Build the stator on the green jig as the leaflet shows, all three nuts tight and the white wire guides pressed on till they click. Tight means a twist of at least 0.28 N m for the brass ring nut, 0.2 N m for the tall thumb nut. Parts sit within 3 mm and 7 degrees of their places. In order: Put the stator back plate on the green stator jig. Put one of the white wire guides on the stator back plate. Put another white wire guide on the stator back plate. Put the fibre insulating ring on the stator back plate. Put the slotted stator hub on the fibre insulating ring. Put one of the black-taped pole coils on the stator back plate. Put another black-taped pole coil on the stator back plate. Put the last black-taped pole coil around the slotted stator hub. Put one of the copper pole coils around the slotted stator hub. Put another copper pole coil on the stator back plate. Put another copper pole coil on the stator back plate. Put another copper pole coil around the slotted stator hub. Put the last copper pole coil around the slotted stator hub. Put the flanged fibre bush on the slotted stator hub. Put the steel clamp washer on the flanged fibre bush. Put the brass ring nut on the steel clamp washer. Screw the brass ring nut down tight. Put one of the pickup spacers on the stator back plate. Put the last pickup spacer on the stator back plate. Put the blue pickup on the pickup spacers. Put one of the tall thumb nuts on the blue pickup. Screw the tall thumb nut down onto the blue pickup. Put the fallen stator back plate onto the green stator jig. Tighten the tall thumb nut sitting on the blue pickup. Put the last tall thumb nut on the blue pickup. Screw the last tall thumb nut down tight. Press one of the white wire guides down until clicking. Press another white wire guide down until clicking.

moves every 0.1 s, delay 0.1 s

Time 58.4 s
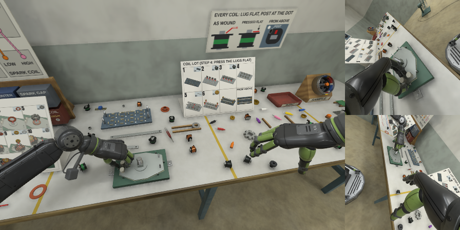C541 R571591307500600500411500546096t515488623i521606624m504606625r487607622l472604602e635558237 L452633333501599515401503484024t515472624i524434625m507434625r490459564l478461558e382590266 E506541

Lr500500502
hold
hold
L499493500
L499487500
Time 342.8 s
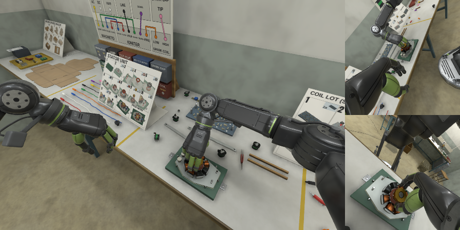C541 R525626329499600500454500411050t515514624i524579625m507579626r490540566l479539560e584568301 L448592319500600500404500474033t515477624i524430625m506429625r490460566l478461559e372553264 E506541

R501499499500478499500t500505500i500495500m500494500
R500499499500459499500e466494511
R499499499500472500500t500505500i500495500m500494500
R500499499500498500500t500499500i500495500m500494500
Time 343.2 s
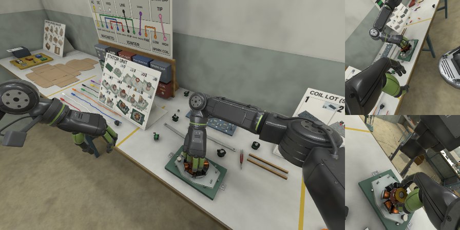C541 R525626329500600500488500401043t515517624i524575625m507574626r490540566l479539560e577566303 L448592320500600500404500474033t515477624i524430625m506429625r490460566l478461559e372553264 E506541

R502499498501524500500t500499500i500495500m500494500
R502499499501544500500i500495500m500497500e535503488
R502499500500553501500i500495500m499500499
R501499501499555501500t501505499i500498499m499496498
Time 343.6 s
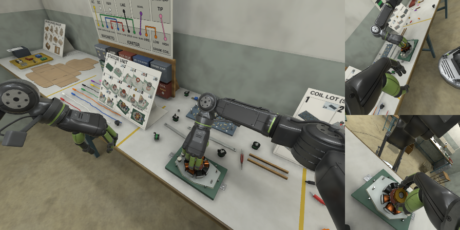C541 R525626329500600501447501415040t515515625i524570626m507571626r490540566l479539560e584567301 L448591319500600500404500474033t515477624i524430625m506429625r490460566l478461559e372553264 E506541

R500499501499555501500t501512499i499496499m499492498r500500498l500501498e544499476
R500498502500554501500t501517497i499493498m500489497r500500497l501500497
R501498501501549501500t501517497i499492498m500489496r500500497l501501497
R501498501501545501500r500500497l501501498e526486482
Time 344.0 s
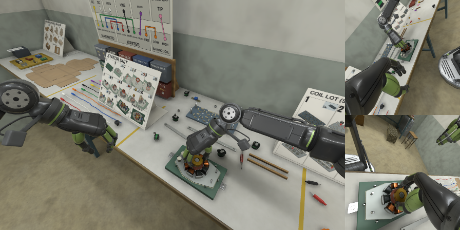C541 R524626330501600499402501480036t515519624i524569625m506571626r490540564l479539557e602567291 L448591320500600500404500474033t515477624i524430625m506429625r490460566l478461559e372553264 E506541

R502498501500541501500m499488496r500500497l500500498
R502498501500537501500r500500497l500500498
R502497500500534501500r500500497l500500498e510495492
R502497500501534501500e507505493
